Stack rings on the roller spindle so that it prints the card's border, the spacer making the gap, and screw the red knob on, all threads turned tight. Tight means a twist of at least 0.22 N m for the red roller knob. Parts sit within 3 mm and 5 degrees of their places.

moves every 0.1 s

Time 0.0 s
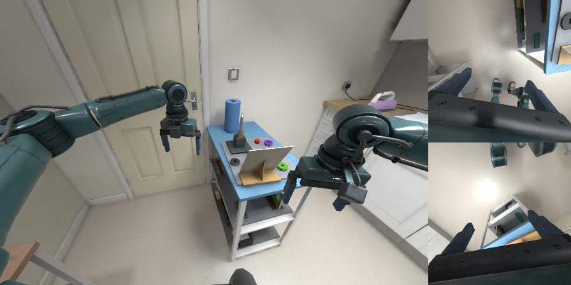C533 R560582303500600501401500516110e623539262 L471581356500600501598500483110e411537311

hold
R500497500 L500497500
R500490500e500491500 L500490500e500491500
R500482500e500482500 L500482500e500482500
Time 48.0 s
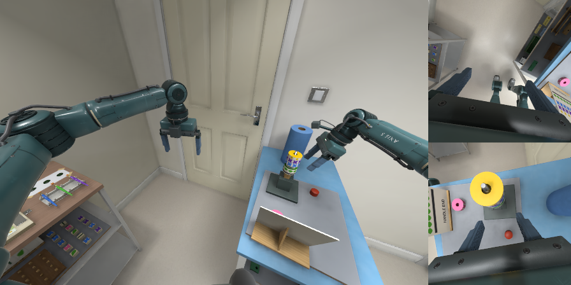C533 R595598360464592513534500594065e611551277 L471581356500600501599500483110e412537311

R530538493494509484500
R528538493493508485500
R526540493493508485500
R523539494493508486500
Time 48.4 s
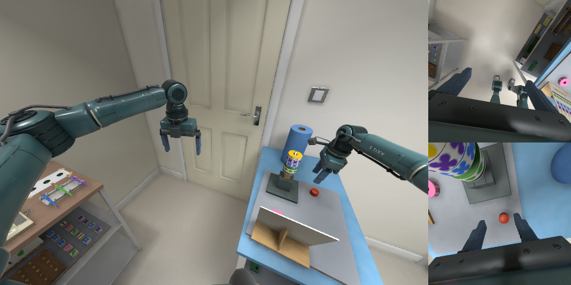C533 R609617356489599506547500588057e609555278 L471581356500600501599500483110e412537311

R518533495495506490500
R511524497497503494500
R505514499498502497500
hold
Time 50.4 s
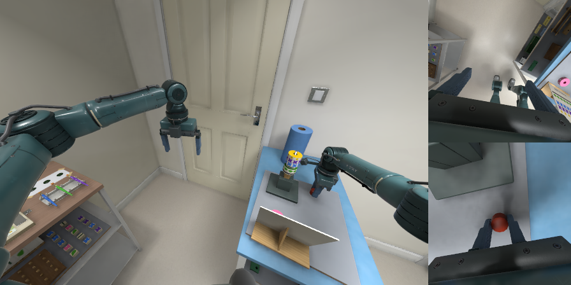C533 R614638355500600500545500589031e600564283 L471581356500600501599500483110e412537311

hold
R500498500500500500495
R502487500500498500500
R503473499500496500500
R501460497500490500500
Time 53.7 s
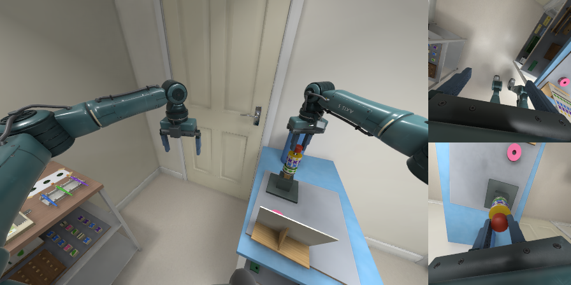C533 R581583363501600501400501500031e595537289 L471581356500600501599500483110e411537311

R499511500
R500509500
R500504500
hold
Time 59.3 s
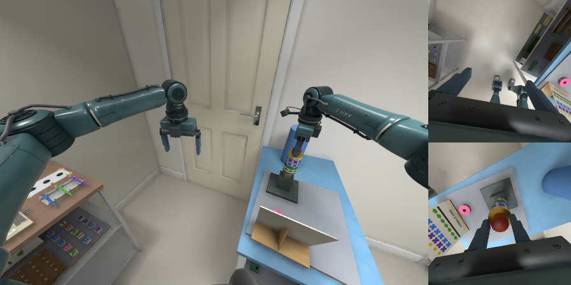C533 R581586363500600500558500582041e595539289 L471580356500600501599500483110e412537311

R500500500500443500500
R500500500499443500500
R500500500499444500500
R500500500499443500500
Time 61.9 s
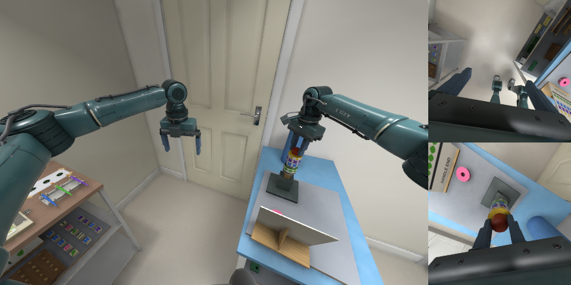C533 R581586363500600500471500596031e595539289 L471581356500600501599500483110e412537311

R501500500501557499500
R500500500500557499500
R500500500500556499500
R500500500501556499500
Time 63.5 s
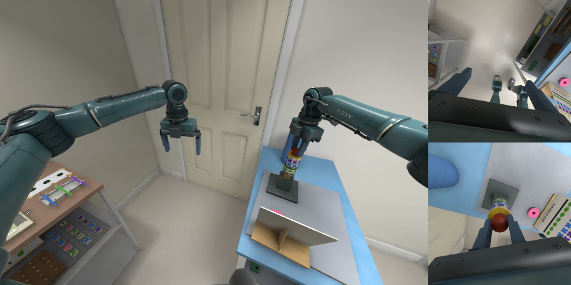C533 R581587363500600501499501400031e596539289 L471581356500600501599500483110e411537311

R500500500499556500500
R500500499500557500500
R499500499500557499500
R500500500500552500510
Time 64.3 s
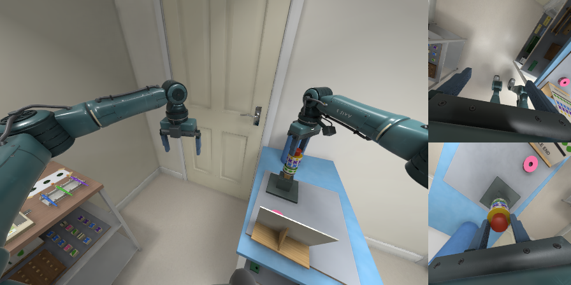C533 R581587363500600500409500459041e595539289 L471581356500600501599500483110e411537311

R500500500500477500500
R500500500499456500500
R500500500499445500500
R499500500500443500500
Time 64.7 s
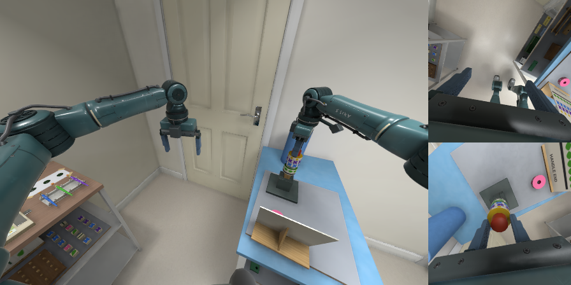C533 R581587363500600500443500418041e595539289 L471581356500600501599500483110e412537311

R500500500500443501500
R500500500499443500500
R500500500499443500500
R500500500500443500500
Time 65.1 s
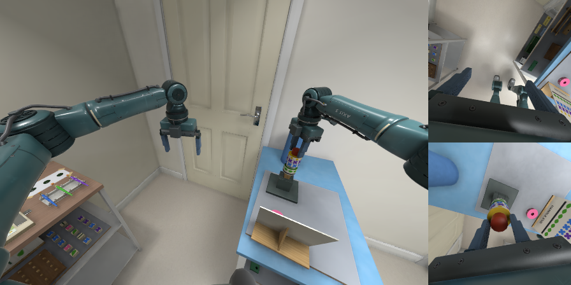C533 R581587363500600500523500403041e595539289 L471581356500600501599500483110e412537311

R500500500500444501500
R500500500499444501500
R500500500499443500500
R499500500500443500500
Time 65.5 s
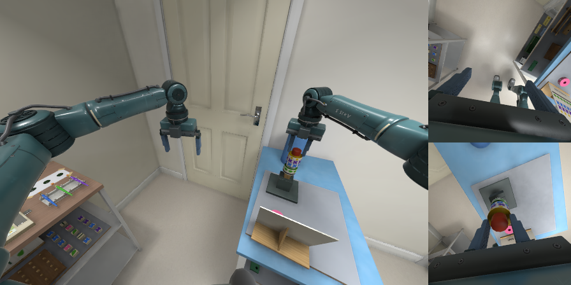C533 R581587363500600499588500452041e595539289 L471581356500600501599500483110e412537311

R500500500500444501500
R500500500500444501500
R500500500500443500500
R500500500500443500500
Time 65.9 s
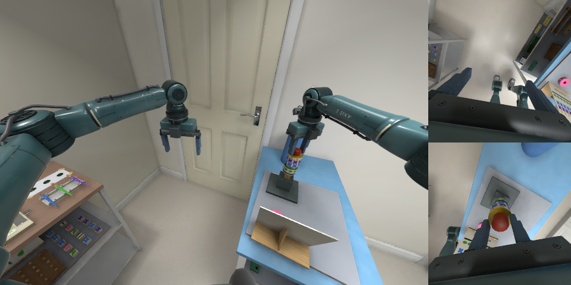C533 R581587363500600500595500533041e595539289 L471581356500600501599500483110e411537311

R501500500499443500500
R501500500499443500500
R500500500499443500500
R499499500500443501500
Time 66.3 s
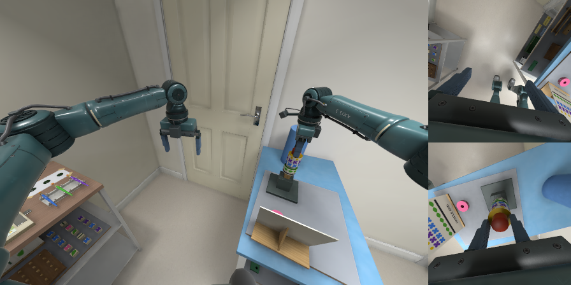C533 R581587363500600500539500592041e595539289 L471581356500600501599500483110e412537311

R500500501500444501500
R500500500500443500500
R500500500499443500500
R500500500499444500500
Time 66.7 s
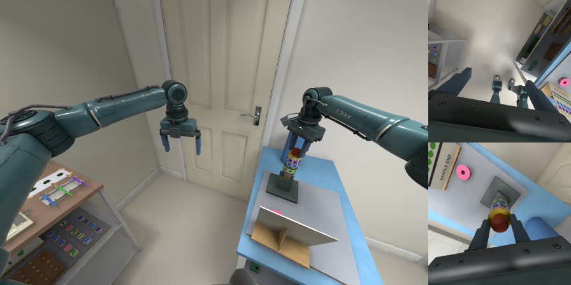C533 R581587363500600500457500590041e595539289 L471581356500600501599500483110e411537311

R500500500499444500500
R500500500500443500500
R500500500500443501500
R500500500499447501500
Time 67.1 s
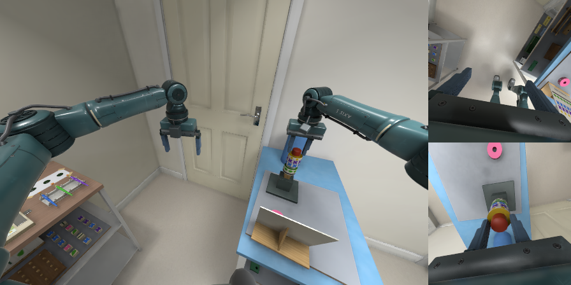C533 R581587363500600500404500529041e595539289 L471581356500600501599500483110e412537311

R500500500499467500500
R500500500500488500500
hold
R500500500500500500490
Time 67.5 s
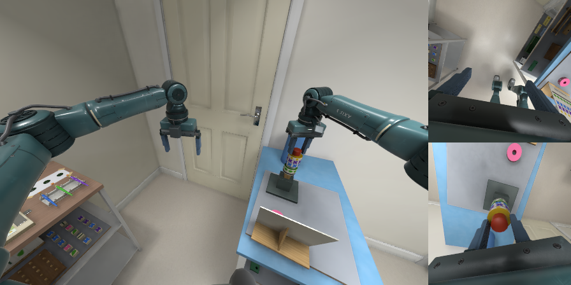C533 R581587363500600500400500500041e595539289 L471581356500600501599500483110e412537311

hold
hold
hold
hold
hold
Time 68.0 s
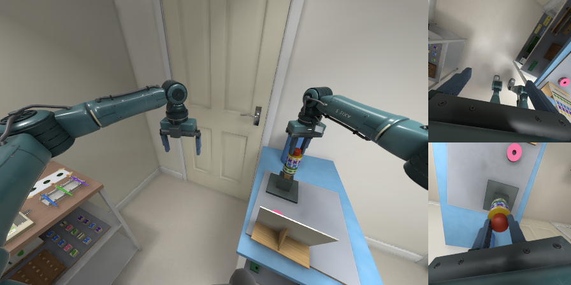C533 R581587363500600500400500500032e595539289 L471581356500600501599500483110e411537311

R500500500500523500500
R500500500500547499500
R500500500500556499500
R500500500501556499500
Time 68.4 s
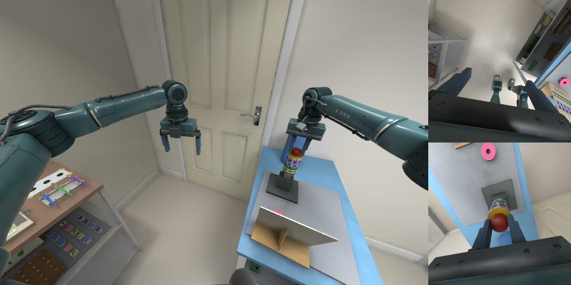C533 R581587363500600500420500560032e595539289 L471581356500600501599500483110e412537311

R500500500501557500500
R500500500501557500500
R500500500500556500500
R500500500500557499500
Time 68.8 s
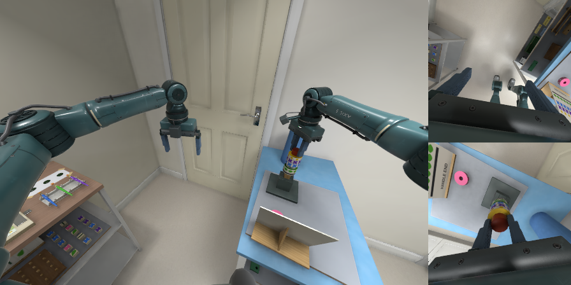C533 R581587363500600500490500600032e595540289 L471581356500600501599500483110e412537311

R500500500500557499500
R500500500501557500500
R500500500501556500500
R500500500501557500500
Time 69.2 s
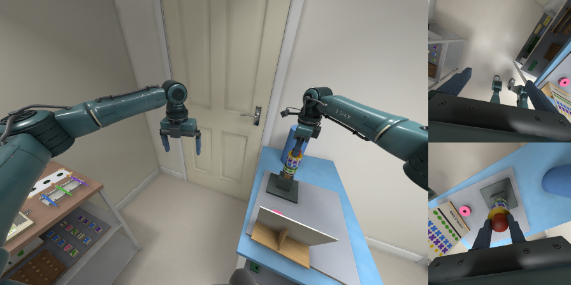C533 R581587363500600500568500574032e595540289 L471581356500600501599500483110e411537311

R500500500500557499500
R500500500500557499500
R500500500500557499500
R500500500501557500500
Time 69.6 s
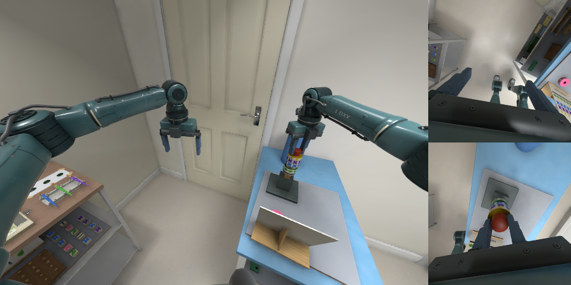C533 R581587363500600499600500499032e595540289 L471581356500600501599500483110e411537311

R500500500501557500500
R500500500501556499500
R499500500500556499500e499496500
R500500500500557500500
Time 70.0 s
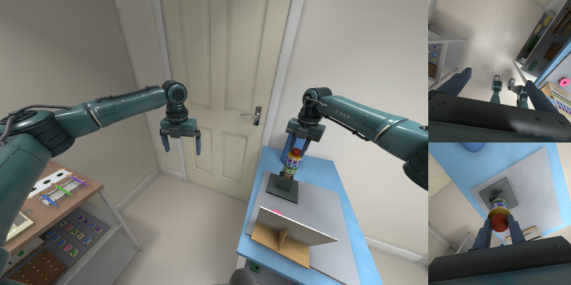C533 R581587363500600500574500433032e595540289 L471581356500600501598500483110e411537311

R500500500500557500500
R500500499500557499500
R499500499500557499500
R500500500501557500500
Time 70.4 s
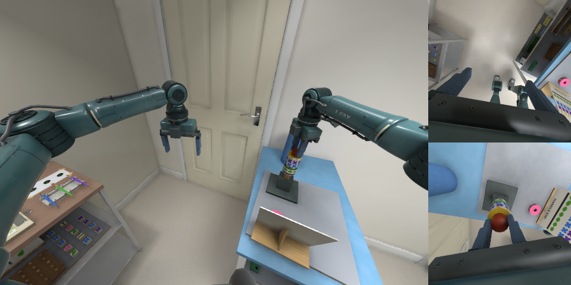C533 R581587363500600500489500401032e595539289 L471581356500600501598500483110e411537311

R500500500501557500500
R500500500500557500500
R500500500500557500500
R500500500500552500509
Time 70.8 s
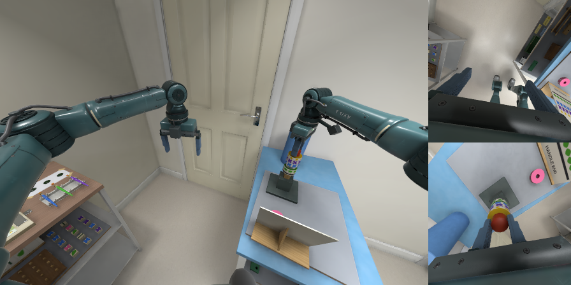C533 R581587363500600500419500441032e595540289 L471581356500600501599500483110e411537311

R500500500500534500500
hold
hold
R500500500500496500500
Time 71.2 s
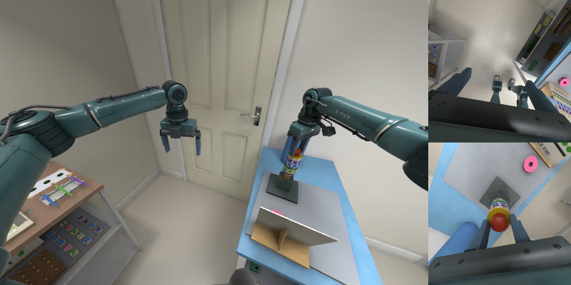C533 R581587363499600500409499459041e595540289 L471581356500600501599500483110e411537311

R500500500500477500500
R500500500500457500500
R500500500500448500500
R500500500500446500500
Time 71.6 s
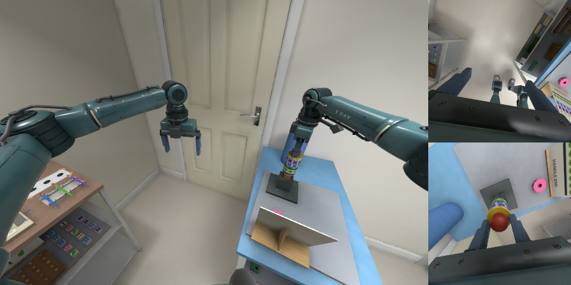C533 R581587363500600500450500414041e595540289 L471581356500600501599500483110e411537311

R500500500499445500500
R500500500499444500500
R500500500500445500500
R500500500500445501500
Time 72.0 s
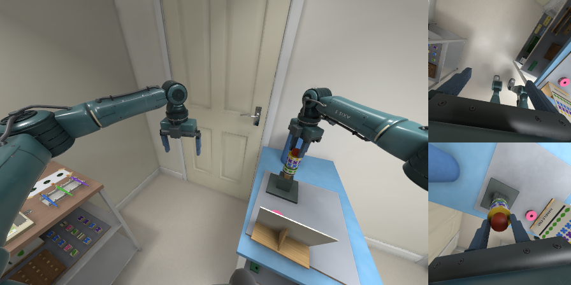C533 R581587363500600500529500404041e595540289 L471581356500600501599500483110e411537311

R500500500500446501500
R500500500500445500500
R500500500500445500500
R500500500499446500500
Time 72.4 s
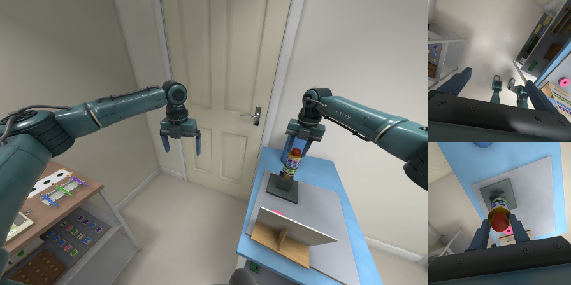C533 R581587363500600500589500454041e595540289 L471581356500600501599500483110e411537311

R500500500499445500500
R500500500500445500500
R500500500500445501500
R500500500500445501500
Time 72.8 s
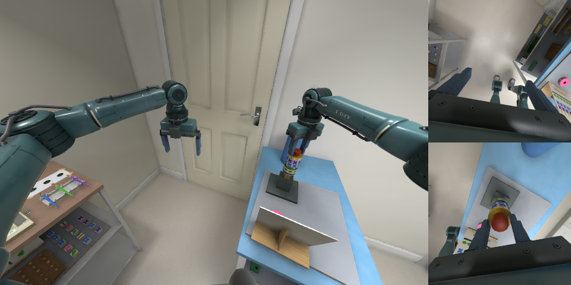C533 R581587363500600500595500533041e595540289 L471581356500600501598500483110e411537311

R500500500499445500500
R500500500499445500500
R500500500500446500500
R500500500500445501500
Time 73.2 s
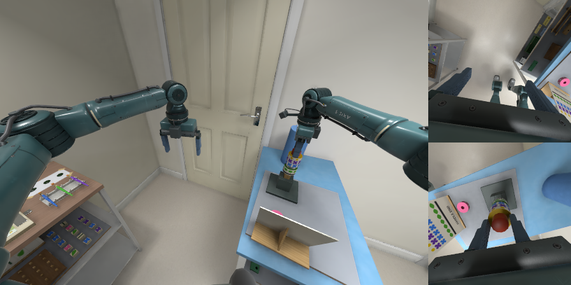C533 R581587363500600500550500586041e595540289 L471581356500600501599500483110e412537311

R500500500500446500500
R500500500499446500500
R500500500499445500500
R500500500499445501500
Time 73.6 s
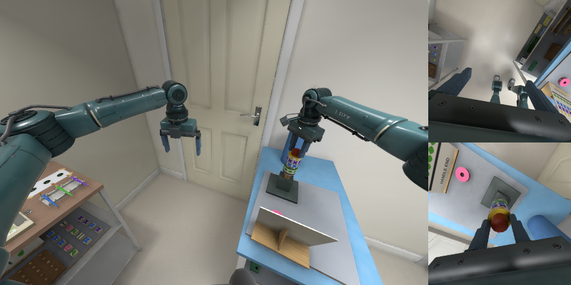C533 R581587363500600500463500593041e595540289 L471581356500600501599500483110e411537311

R500500500500445501500
R500500500500445500500
R500500500500446500500
R500500500499450500500
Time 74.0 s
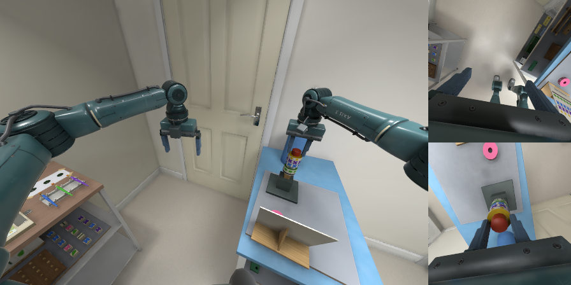C533 R581587363500600500412500547041e595540289 L471581356500600501599500483110e411537311

R500500500499467500500
hold
R500499500500498500500
R500499500500500500490
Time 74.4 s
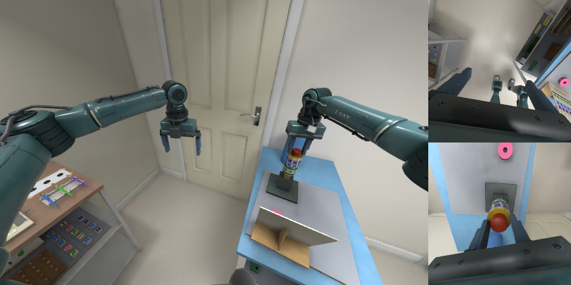C533 R581587363500600500402500519041e595540289 L471581356500600501599500483110e411537311

R500500500
hold
hold
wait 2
R500501500500522500500
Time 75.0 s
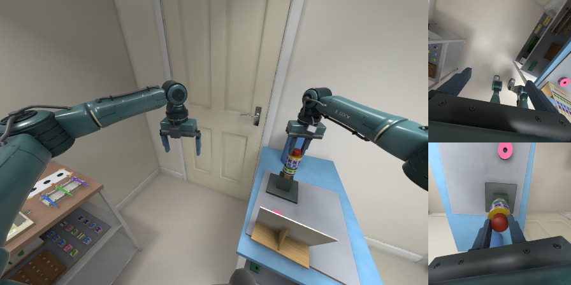C533 R581587363500600500402500519032e595540289 L471581356500600501599500483110e411537311

R500501500501544500500
R500501500501554500500
R500501500500554500500
R500501500500554500500
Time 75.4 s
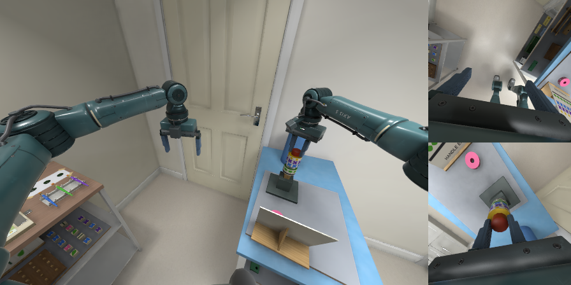C533 R581587363499600500446500584032e595540289 L471581356500600501599500483110e411537311

R500501500500553499500
R500501500500554499500
R500501500500554499500
R500501500501553500500
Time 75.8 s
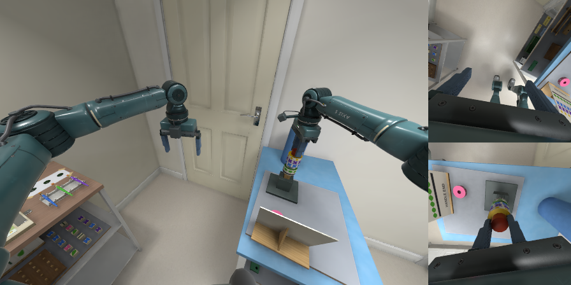C533 R581587363500600500513500599032e595540289 L471581356500600501599500483110e412537311

R500501500501554500500
R500501500500554500500
R500500500500554500500
R500500500500553499500
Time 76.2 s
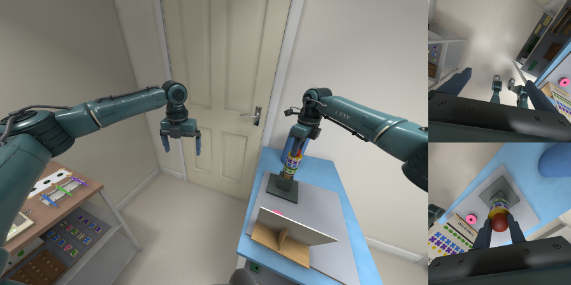C533 R581587363500600500585500552032e595540289 L471581356500600501599500483110e411537311

R500501500500553499500
R500500500501547499500
R500500500501540500490
R500500500500531500490
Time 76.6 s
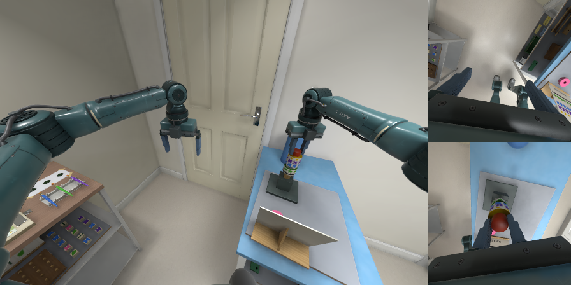C533 R581587363500600500599500489031e595540289 L471581356500600501599500483110e411537311

R500501500500524500490
R500502499500520500500
R500503499500518500500
R500504500500517500500
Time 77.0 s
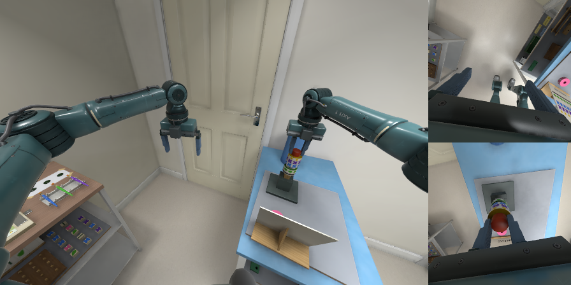C533 R581587363500600500592500462031e595540289 L471581356500600501599500483110e412537311

R500505500500515500500
R500505500500510500500
hold
hold
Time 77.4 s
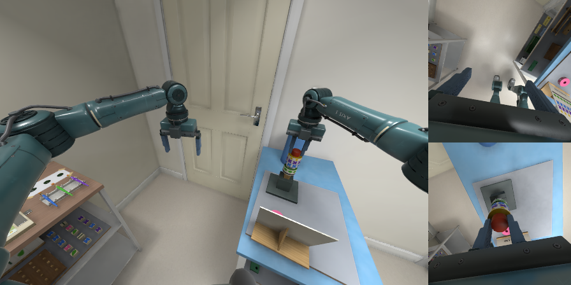C533 R581588363500600500587500451031e595541289 L471581356500600501598500483110e412537311

R500505500500524500500e501498499
R500505500500543499500
R500505500500533499500
R500505499499513500500
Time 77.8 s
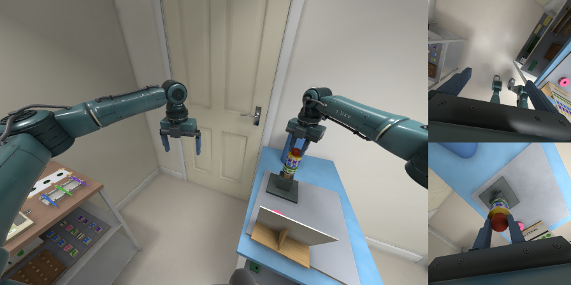C533 R581587363500600501561501421031e595539289 L471581356500600501599500483110e412537311

R500505499499504500500
hold
hold
R500505499499513500500
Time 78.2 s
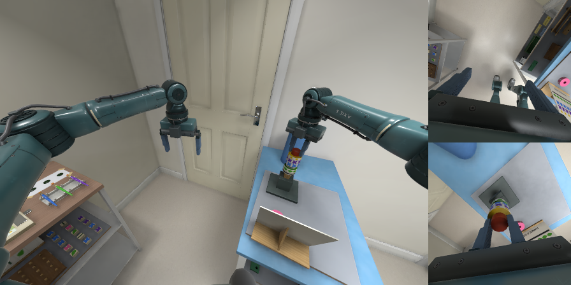C533 R581587363500600501559501419031e595539289 L471581356500600501599500483110e412537311

R500505499499522500500
R500505499499517500500
hold
hold
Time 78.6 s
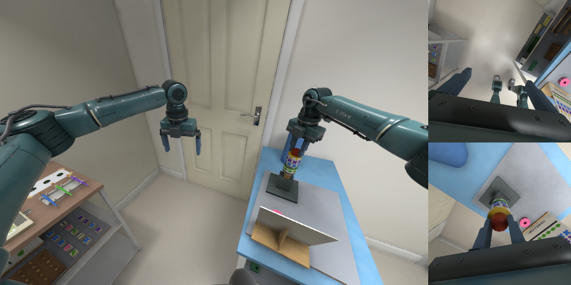C533 R581587363500600501544501410031e595539289 L471581356500600501598500483110e412537311

R501502500
R501500500499502500514
hold
hold
hold
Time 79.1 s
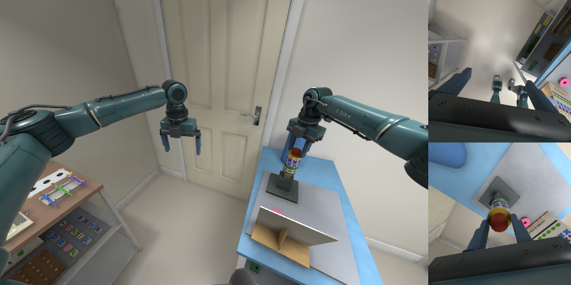C533 R581587363500600500543500410045e595539289 L471581356500600501598500483110e412537311

R500498499500501500530
R499488499
R499476498
R499463495
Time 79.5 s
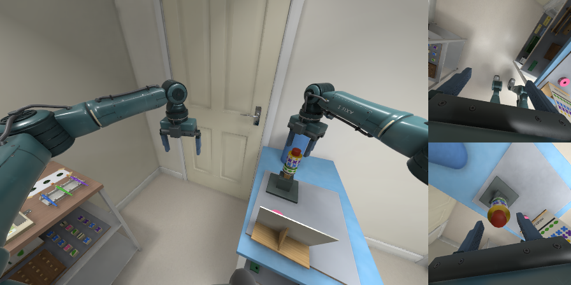C533 R581584362500600500542500409067e595537289 L471581356500600501599500483110e411537311

R499457491
R499463490
R499474491
R499487494
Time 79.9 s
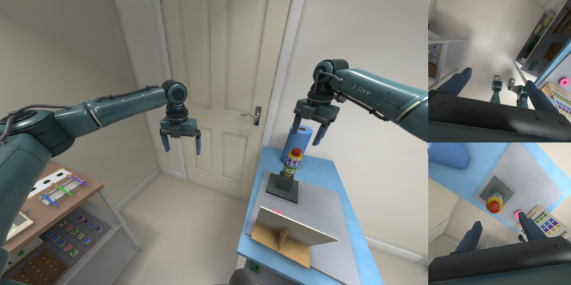C533 R580567358500600500542500409075e596530287 L471581356500600501598500483110e412537311

hold
hold
hold
hold
